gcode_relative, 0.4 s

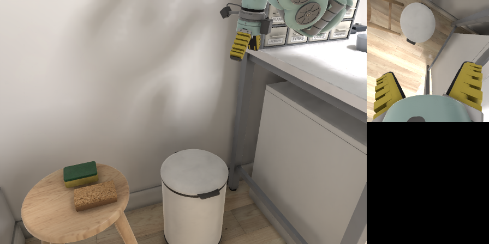R 137 -304 794, 5 -4 -100, -80 -60 -1, 87. Camera 585 389 1038, -30 -81 -50, -94 35 0

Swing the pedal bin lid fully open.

G91 G1 X6.4 Y5.1 Z-14.0 A-2.1 B-1.4 C-1.4 S47.0
